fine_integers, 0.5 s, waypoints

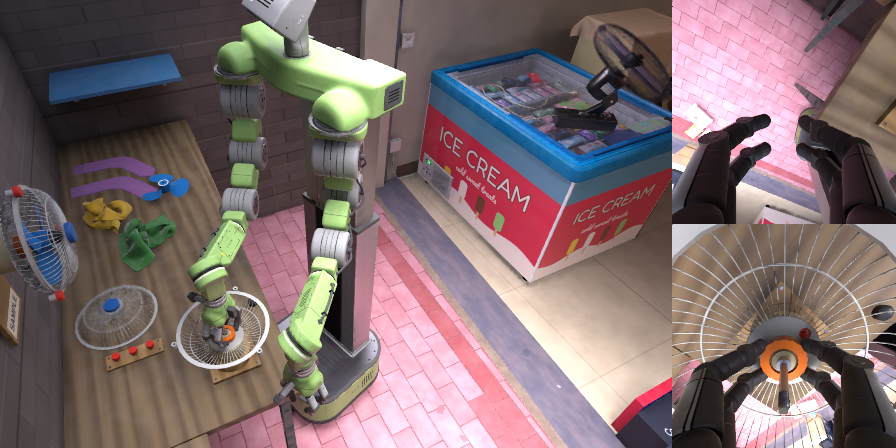R 447 124 121, 0 -1 -100, -91 -42 0, 36, tips 19 -26 146, 18 26 146, -18 25 146, -18 -26 146. L 410 424 125, 0 -1 -100, 13 -99 1, 30, tips 18 23 147, 18 -23 147, -18 -23 146, -18 23 147. Base. Camera 717 860 1196, -51 -53 -68, -72 69 0
44718,12383,12091,26464,-16842,57,3571,1871,-2557,14605,1842,2614,14603,-1842,2527,14588,-1842,-2647,14605,40953,42379,12456,31296,2048,-43,2987,1842,2300,14661,1842,-2287,14667,-1842,-2271,14621,-1842,2288,14684,0,0,0

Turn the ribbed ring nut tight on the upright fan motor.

44768,12415,12133,23471,-20787,45,2071,1883,-1836,14396,1842,1314,14305,-1842,1433,14296,-1842,-1435,14300,40970,42363,12461,31296,2048,-27,3018,1842,2318,14696,1842,-2322,14676,-1842,-2302,14668,-1842,2309,14712,-7,0,-2
